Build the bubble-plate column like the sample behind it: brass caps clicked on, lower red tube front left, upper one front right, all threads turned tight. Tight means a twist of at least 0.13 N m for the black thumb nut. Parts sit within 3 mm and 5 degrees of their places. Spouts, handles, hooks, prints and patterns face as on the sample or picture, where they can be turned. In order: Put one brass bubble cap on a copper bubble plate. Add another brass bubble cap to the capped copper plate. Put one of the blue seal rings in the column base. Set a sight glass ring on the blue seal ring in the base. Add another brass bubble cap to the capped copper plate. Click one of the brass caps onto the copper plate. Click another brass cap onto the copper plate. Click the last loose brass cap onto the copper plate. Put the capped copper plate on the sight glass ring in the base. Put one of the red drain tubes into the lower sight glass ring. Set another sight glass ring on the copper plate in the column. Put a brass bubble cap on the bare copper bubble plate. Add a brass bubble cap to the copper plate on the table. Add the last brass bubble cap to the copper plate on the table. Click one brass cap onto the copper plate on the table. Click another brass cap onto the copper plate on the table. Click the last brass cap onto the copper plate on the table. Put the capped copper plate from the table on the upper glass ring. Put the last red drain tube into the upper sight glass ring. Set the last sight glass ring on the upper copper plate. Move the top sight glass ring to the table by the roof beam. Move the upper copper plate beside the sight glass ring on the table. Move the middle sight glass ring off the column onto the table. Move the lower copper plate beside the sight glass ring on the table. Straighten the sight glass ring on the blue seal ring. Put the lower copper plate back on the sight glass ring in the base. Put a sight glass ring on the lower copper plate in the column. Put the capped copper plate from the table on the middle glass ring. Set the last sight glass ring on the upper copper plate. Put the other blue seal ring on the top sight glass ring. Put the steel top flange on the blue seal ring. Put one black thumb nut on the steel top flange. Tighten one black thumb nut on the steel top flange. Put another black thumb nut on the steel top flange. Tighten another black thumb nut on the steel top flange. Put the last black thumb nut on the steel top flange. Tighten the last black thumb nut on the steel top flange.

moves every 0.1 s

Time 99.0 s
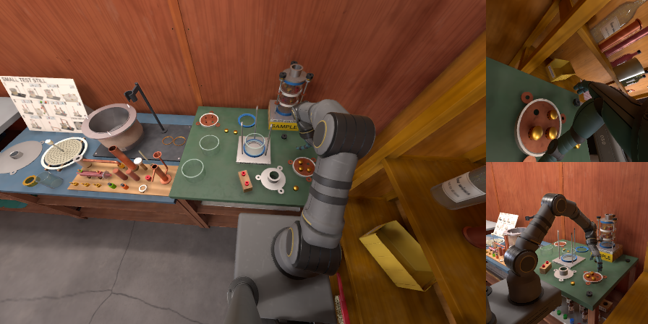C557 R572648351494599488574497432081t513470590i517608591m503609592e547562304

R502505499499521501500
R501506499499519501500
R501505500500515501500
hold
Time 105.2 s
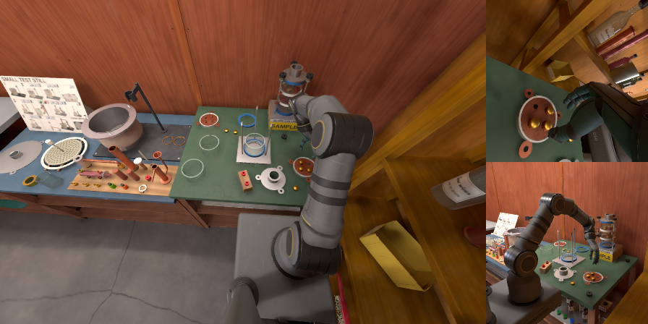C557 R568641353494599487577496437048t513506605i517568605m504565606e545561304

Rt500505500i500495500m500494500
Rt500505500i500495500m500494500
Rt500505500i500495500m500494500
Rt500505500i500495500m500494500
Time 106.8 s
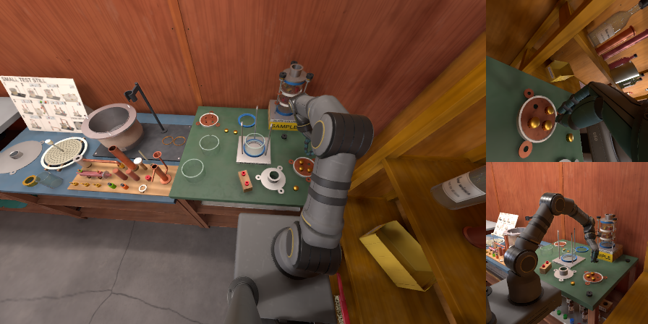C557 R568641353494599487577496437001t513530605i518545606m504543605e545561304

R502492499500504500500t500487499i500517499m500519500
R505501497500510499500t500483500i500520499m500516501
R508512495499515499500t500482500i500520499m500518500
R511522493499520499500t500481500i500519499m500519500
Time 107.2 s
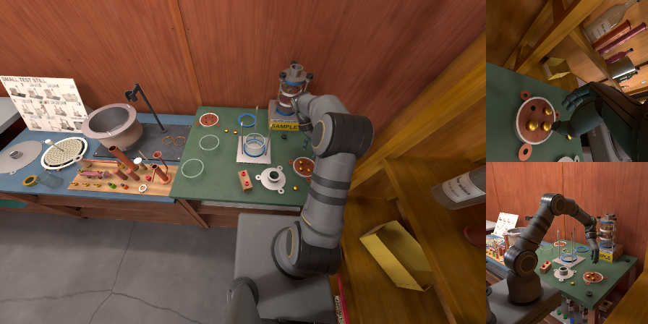C557 R569640353493599487573496431033t513516605i518562606m504562605e546562305

R511524494499520499500t500481500i500519500m500520500
R509521494499517499500t500481498i500517499m500519500
R506516496499513499500t500482495i500517495m500518496
R504509498t500483493i500516492m500518493
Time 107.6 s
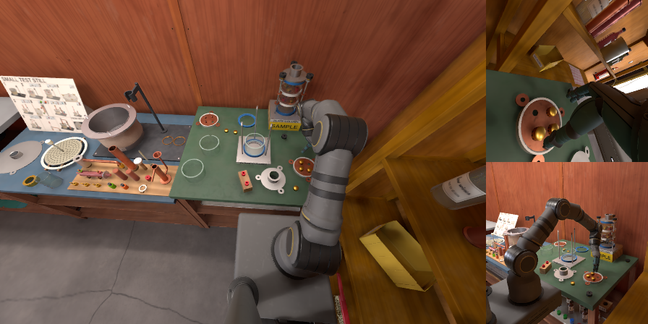C557 R572649350492599487554494416081t513491603i518588605m504588605e549567309

Rt500482490i499513491m500515491
R501500500t499484490i500517489m500514491
Rt499490492i500514489m500510492
Rt500495495i500508493
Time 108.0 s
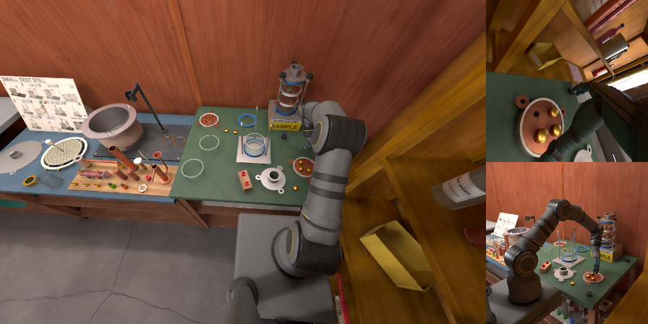C557 R573650350492599487551493414081t512471593i518606594m504606594e549567309

hold
hold
hold
hold
R499509499500501501500
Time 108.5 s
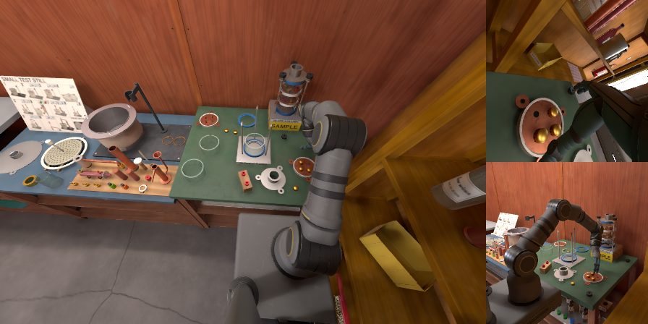C557 R573650350492599488552494415081t513470591i518609591m504609592e549567309

R498518499
R497526498
R497527499
R498526498
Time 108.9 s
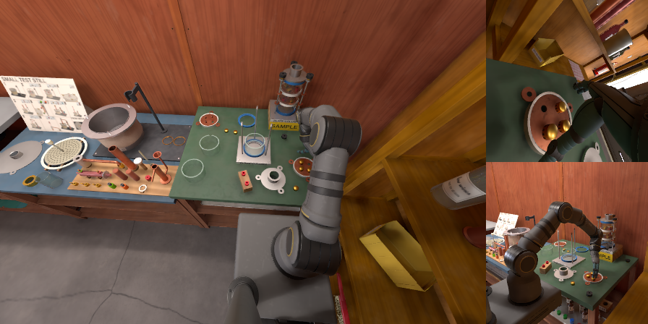C557 R572659350491599487551494414081t513470591i518609591m504609592e549570312

R498523498
R498518498
R498513499
R499507500
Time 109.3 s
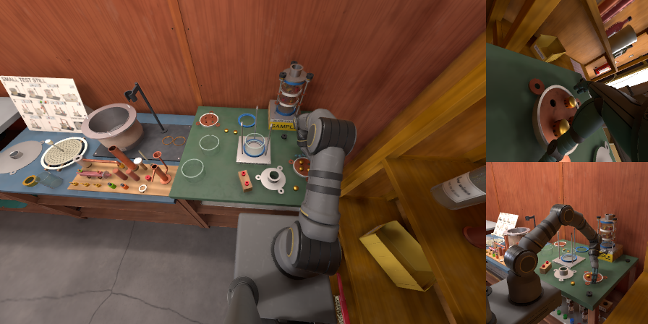C557 R571665349491599487551494414081t513470591i518609591m504609592e549573314

R500503500
hold
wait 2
Rt500505504i500496504m500496504
hold
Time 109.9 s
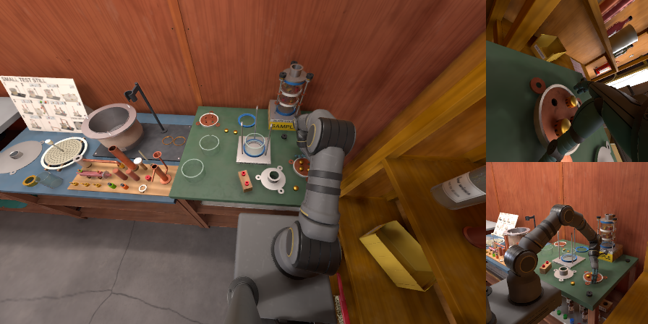C557 R571665349491599488551494414081t513471591i517608591m504608592e549574314

Ri500495504m500496504
Ri500494505m500495504
Ri500494504m500495504
Rt500501501i500493504m500494504
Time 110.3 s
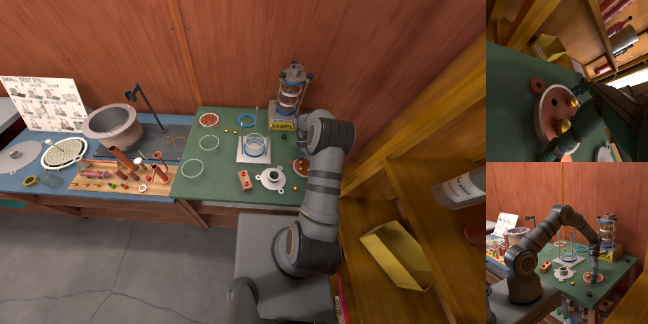C557 R571665349491599488551494414081t513475595i517601597m504602598e549574314

Rt500502502i500492505m500494504
Rt500503502i500496502m500494503
Ri500500499m500494503
Rt500499499m500497502
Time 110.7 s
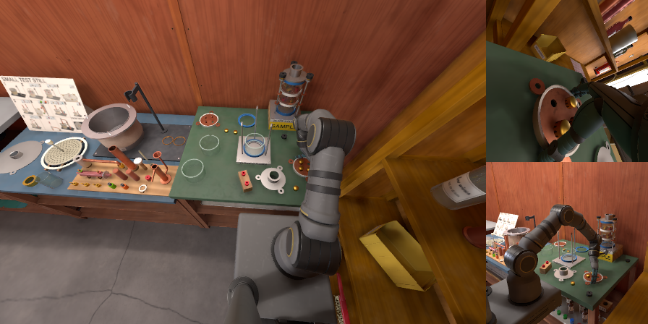C557 R571665349491599487551494414081t513477596i517597600m504597602e549574314

Rt500506503i500491504m500497501
Rt500514506i500485507m500494501
Rt500521508i500482507m500492501
hold
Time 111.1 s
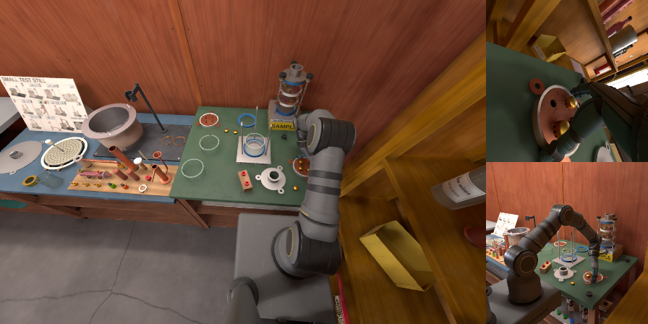C557 R571665349491599487551494414081t513479598i518596601m503595602e549574314

Rt500521507i500482506m500490502
hold
Ri499481505
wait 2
R500499500
R500497500
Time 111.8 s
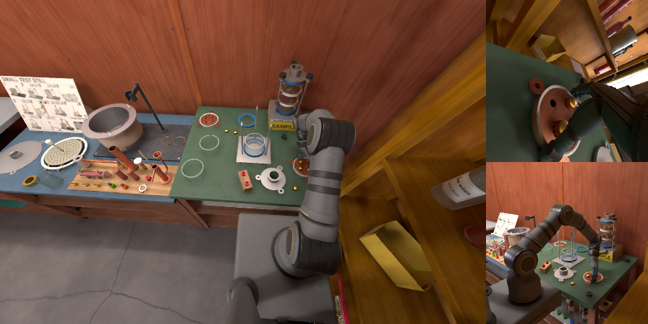C557 R571665349491599487551494414081t513480598i517595601m503595603e549574314

R500495500
R501493500
R501492500
R501493500
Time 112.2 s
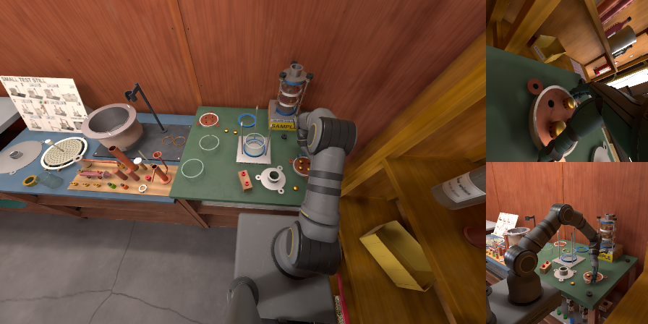C557 R571663349491599488551494414081t513480598i518593602m503593603e549573313

R500495500
Rt501521506i500483505m500493502
Rt502516503m500497501
Ri500492502
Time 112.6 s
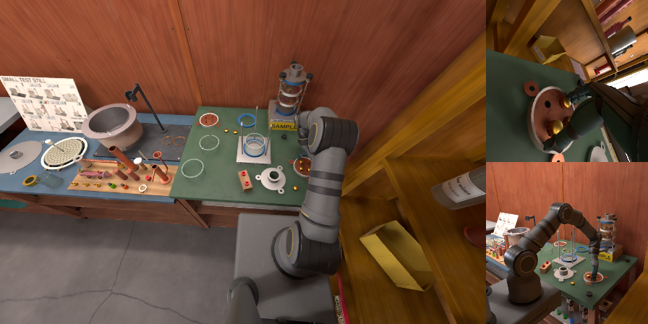C557 R571662350490599488551495414079t511492603i518582606m503584605e549572313

hold
Rt502513502
hold
R500500500500500500500
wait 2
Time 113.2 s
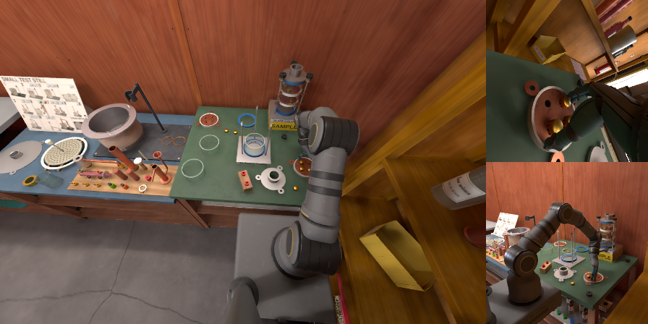C557 R571661349490599489551495414078t512494603i518583606m503584605e549571312

hold
hold
hold
hold
hold
hold
Rt501511501
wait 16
R501500500t500509501i499489502
R501499500500500499500t500506501i500493501m500501500
R501499499503497496500t501500501i500499500m500502500
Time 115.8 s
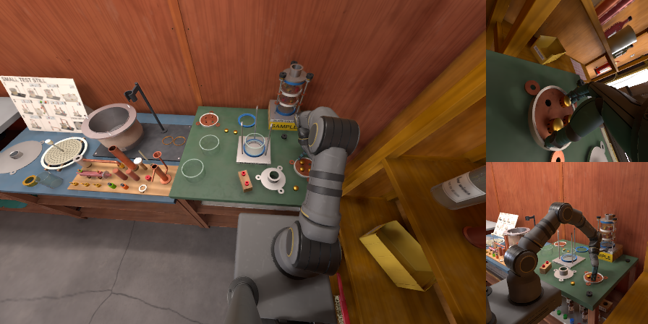C557 R571661349490599489551495414077t512495604i518585605m503584605e549571312

R502499498506494493500t501497500i500502500m500503500
R502499497507492492500m500502500
R502500496507494493500
R501500498504496496500
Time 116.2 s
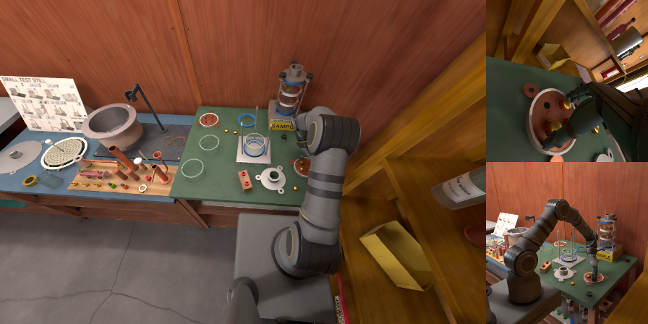C557 R572661349499600496557497418081t512492604i518587605m503587605e546567309

hold
hold
hold
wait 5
R501501500501498499500t500507500i500495500m500495500
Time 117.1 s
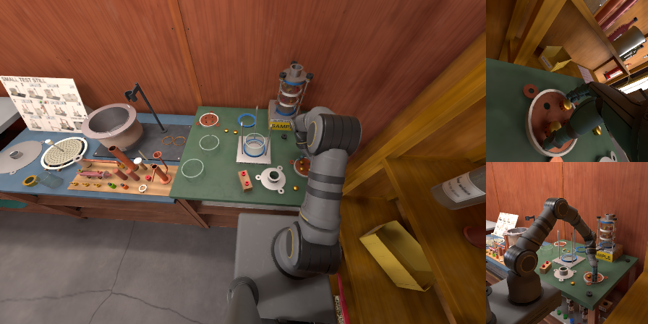C557 R572661349501600498558498419081t512492604i518586605m503586605e546566309

R501502500501497499500
R501502500t500506500i500495500m500495500
R501502500t500499500i500495500m500495500
Ri500499500m500495500
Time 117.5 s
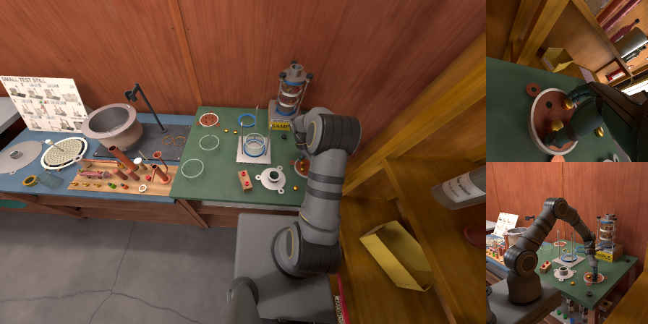C557 R572662349502600498560498420072t513497604i518581605m503581605e545566309

Rm500495500
Rt500504501i500499500m501500500
Rt500509501i500496500m500499500
Rt500514501i500492501m500498500
Rt500517501i500490501m500495500
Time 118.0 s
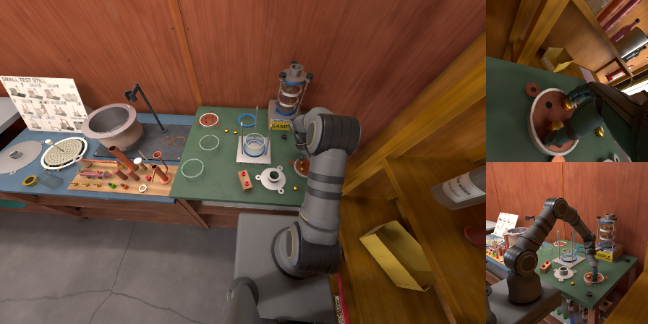C557 R572662349502600499560498420070t513497604i518579605m503579605e545566309

hold
Ri499489501m500494500
Rt501515501
hold
R500497500
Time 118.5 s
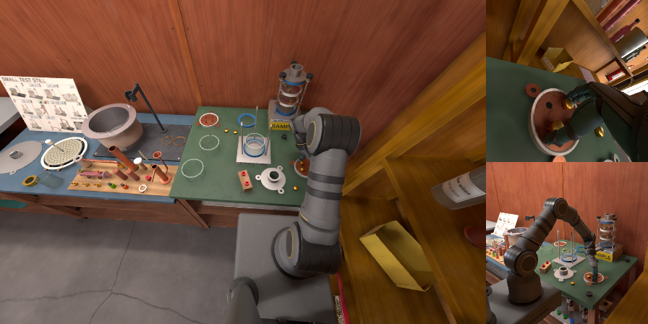C557 R572662349502600498560498420068t513498604i518579605m503578605e545566309

R500494500
R500492500
R501491500m501495500
R501493500
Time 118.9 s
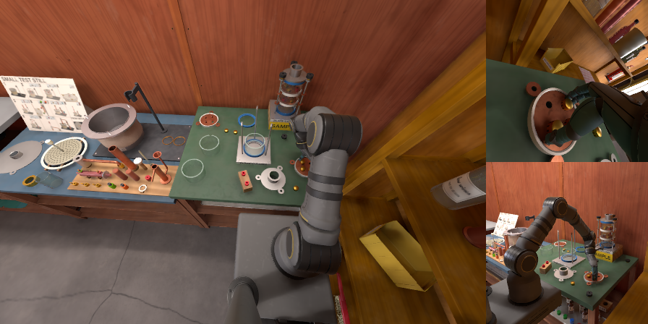C557 R572660349502600498560498420068t513498604i518579606m503578605e545565308

R501495500
R500497500501500500500t500515501
hold
hold
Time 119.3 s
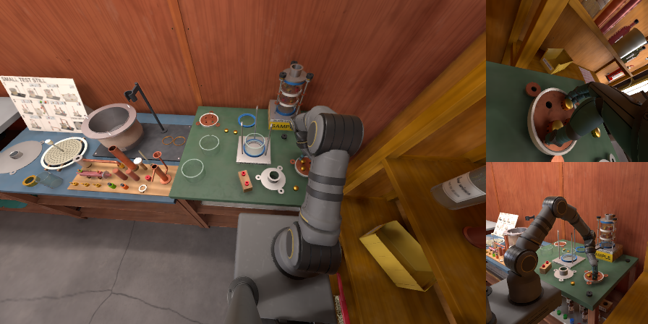C557 R572659349502600499560498420068t513498604i518579606m503578605e545565307

hold
hold
hold
hold
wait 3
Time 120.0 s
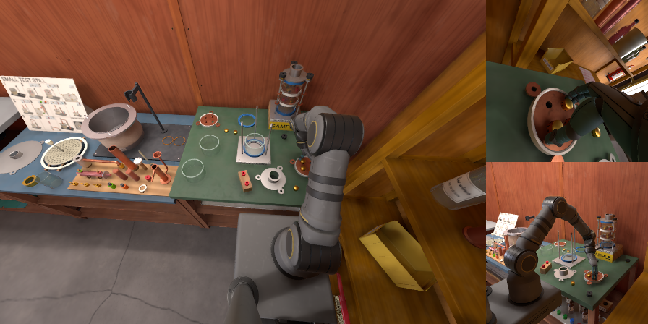C557 R572659349502600499560498420068t513498604i518579606m503578605e545565307

hold
hold
hold
hold
hold
hold
hold
Rm501495500
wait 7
R501501500
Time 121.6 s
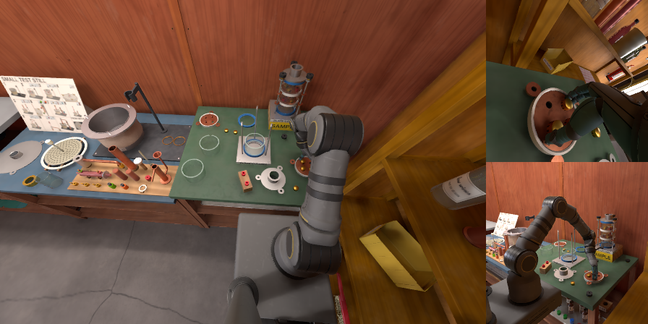C557 R572659349502600499560498420068t513498604i518579606m503578606e545565307

R501503500
R501505500
R500505500
hold
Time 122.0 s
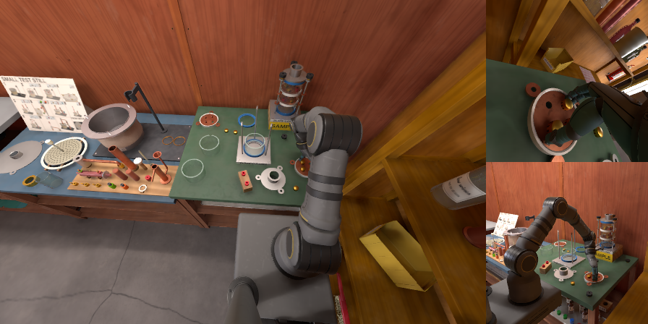C557 R572661349502600499560498420068t513498604i518579606m503578606e545565308

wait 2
Rt500512501i499492501m501496500
Rt500505500i499497500m500498500
Rt500499500i500501500m500501500
Rt500499500i500501500m500501500
Rt500498500i500502500m500502500
Rt500498500i500502500m500503500
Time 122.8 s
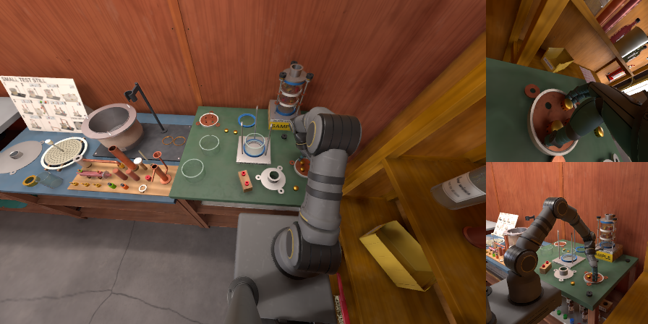C557 R572662349502600499560498420073t513495604i518582605m503581606e545566308

Ri500502500
Rm500503500
hold
R501500500497499504500i499501500
R502500500494498509500
R503501500492498511500
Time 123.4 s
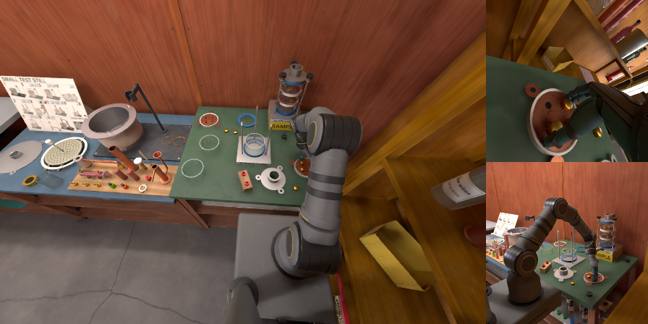C557 R572662349498600496561498421077t513494604i518584605m503583606e546566309

R503501500493499510500
R502500500495499507500
R501500500
Ri501500500
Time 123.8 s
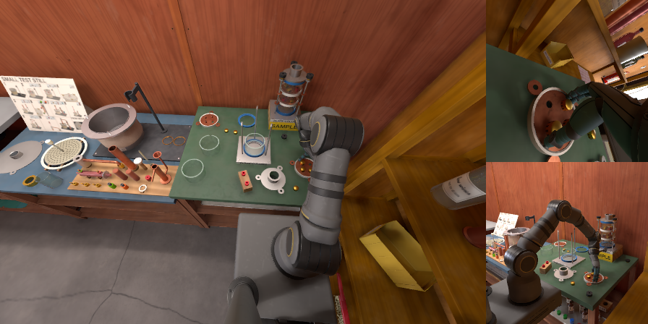C557 R573662348488599489562499422077t513494604i517584605m503583606e549569310

hold
hold
Rt500507501i500496500m501496500
hold
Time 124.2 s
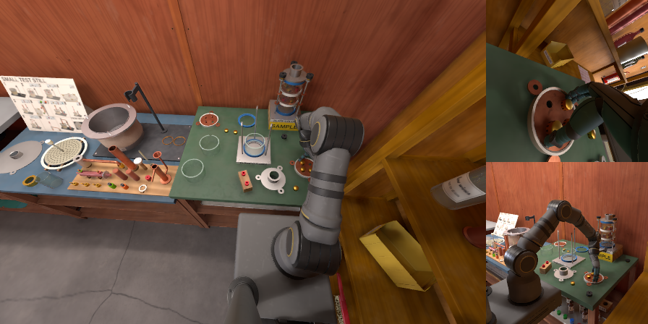C557 R573662348488599489562499422072t513496604i518581606m503582606e549569310

Rt500502501i500496500m500496500
Ri500501500m500501500
Rt500507501i500496501m500498500
R500500500t500515501i499492501m500496500
Rt500520501i499488501m500493500
Ri499488501
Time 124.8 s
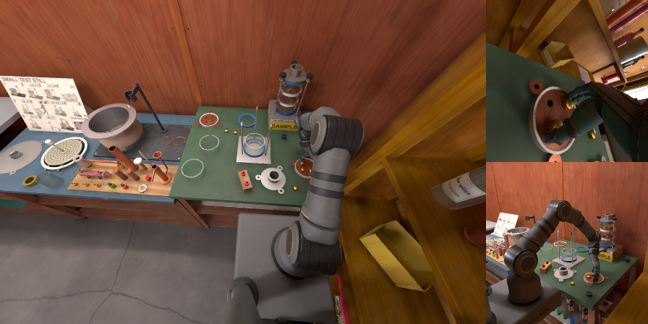C557 R573662348488599489562499422068t513500605i518580606m503580606e549569310

hold
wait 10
Rt500517500m501494500
hold
hold
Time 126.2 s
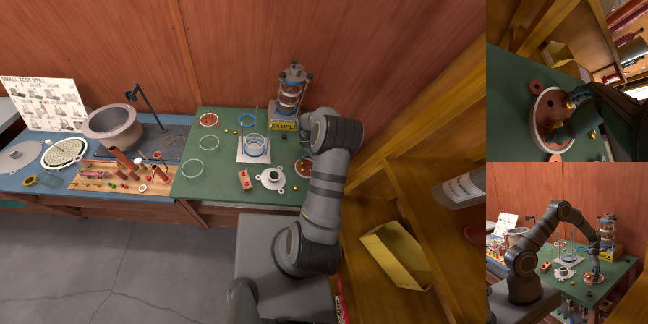C557 R573662348488599489562499422068t513500605i518580606m503580606e549569310

hold
hold
hold
hold
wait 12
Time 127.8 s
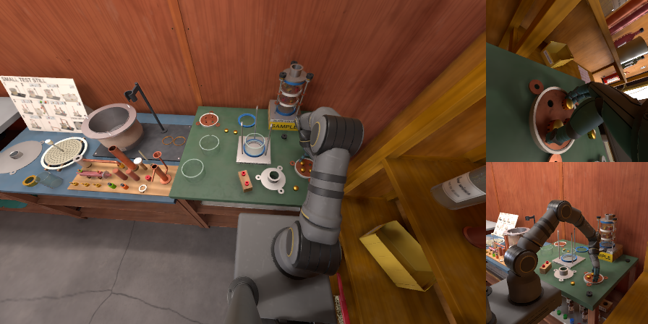C557 R573662348488599489562499422068t513500605i518580606m503580606e549569310

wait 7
Rt499517501
hold
Rm501493500
hold
hold
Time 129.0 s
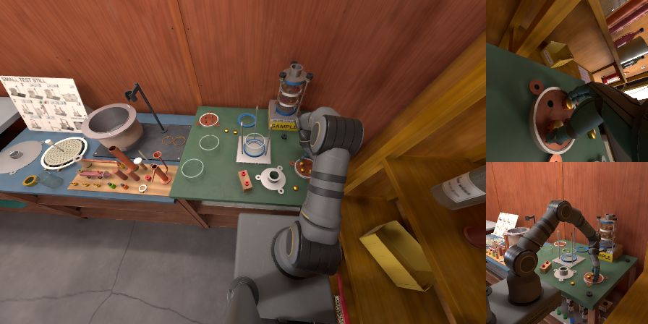C557 R573662348488599489562499422068t512500605i518580606m503580606e549569310

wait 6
Rt500517501
hold
hold
R500491500500499500500
R500480500500497500500
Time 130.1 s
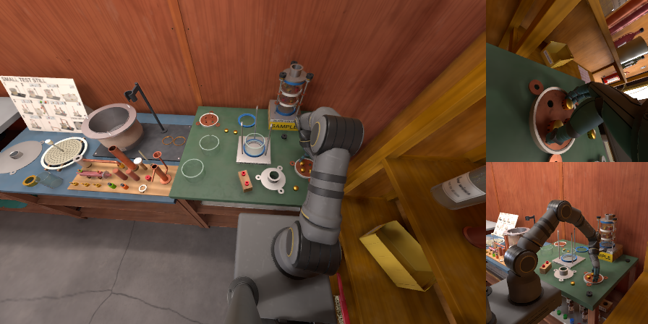C557 R573662348488599489562499422068t512500605i518580606m503580606e549568310

R499466501500491500500t501517500
R498456503500486500500
R496453504500481500500
R495454505499479500500
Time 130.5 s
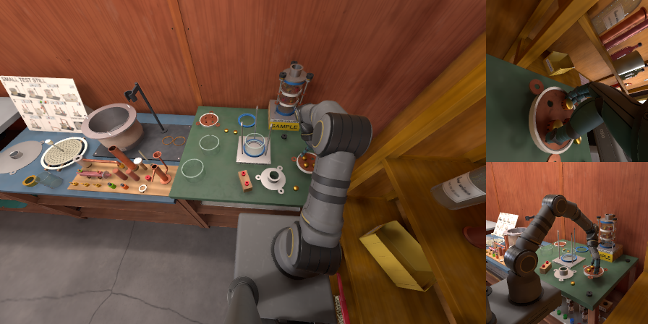C557 R572648349490599488573499432067t513500605i518579606m503580606e546562304

R494459506499478500500
R492462506499478500500t499517501i498489501
R491465507500478500500
R490466507500478500500
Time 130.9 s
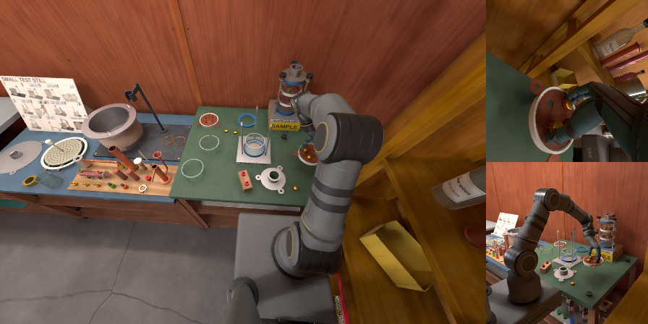C557 R569635351494599485589499454068t513500605i518579606m503580606e543555297

R489469507500478500500t500517500
R489470507499478500500
R487472508499477500500
R487473508499477500500
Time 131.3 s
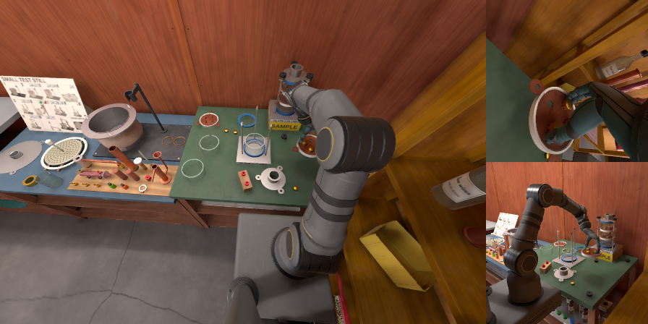C557 R565624354498599483598498480067t513500605i518579606m503580606e541551290

R486475508500478500500
R486476508500478500500
R485477508500478500500
R484478508499478500500
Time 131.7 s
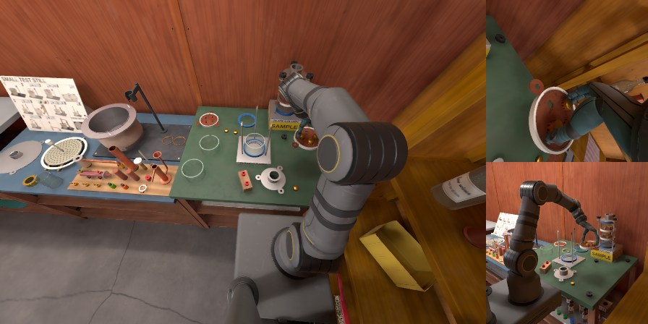C557 R560616356503599483600498508067t513500605i518579606m503580606e540549284

R483479508499478500500
R483480508499478500500
R483481508500478500500t499517501
R483482508500478500500
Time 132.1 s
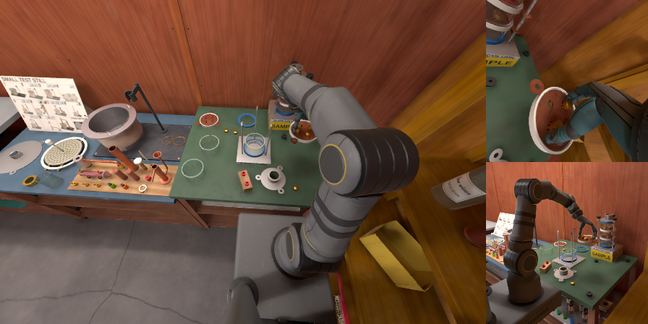C557 R555610359507598483595498531067t513500605i518579606m503580606e539547279

R482482508500478500500
R481483508500478500500
R480485508499477500500
R481486508500478500500t500517500
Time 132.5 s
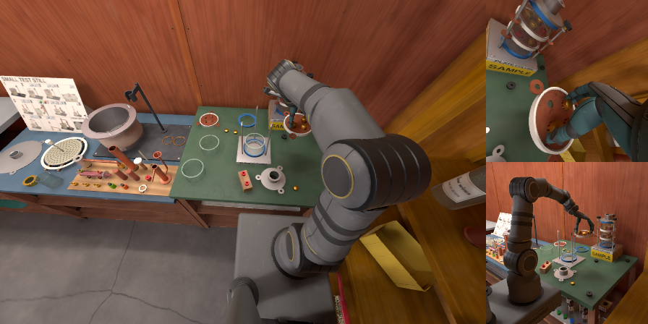C557 R548604362512598486583498556068t512500605i518579606m503580606e538546275

R481487508500478500500
R480488507500478500500
R479489507499477500500
R479490507500478500500
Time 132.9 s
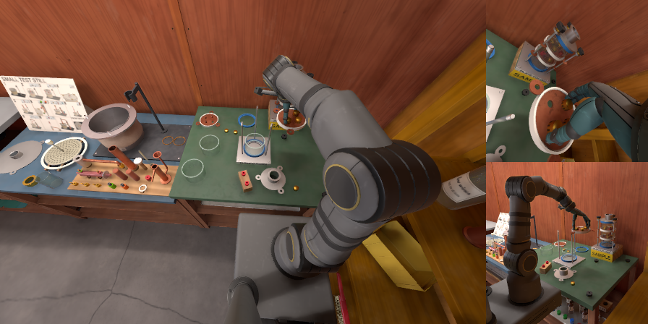C557 R540600365516598489562499579067t512500605i518579606m503580606e537545272

R479490507500478500500
R479492507500478500500
R479493507500478500500
R479494507500478500500
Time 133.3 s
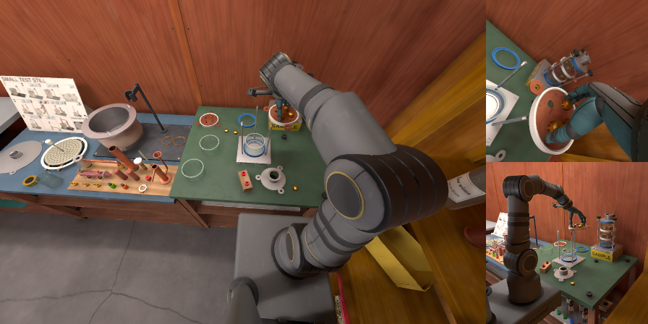C557 R533598367519598494538499592067t512500605i518579606m503580606e537544270

R479495506500478500500
R479496506500477500500
R479497506500477500500
R479499506500478500500
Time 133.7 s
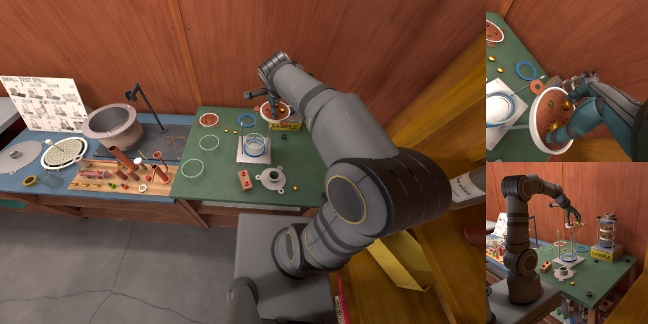C557 R525597370520598499511499599067t512500605i518579606m503580606e537544269

R479500505501478500500
R479502505501478500500
R480504504500478500500
R481507504500478500500
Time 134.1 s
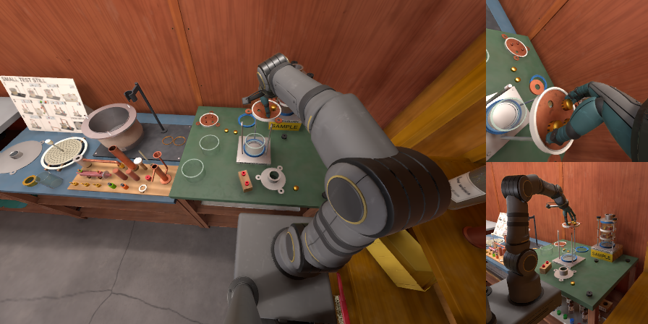C557 R517598372520598505484498599067t512500605i518579606m503580606e537544269

R482511504500478499500
R484514503500479500500
R489515502500483500500
R494513501500488500500
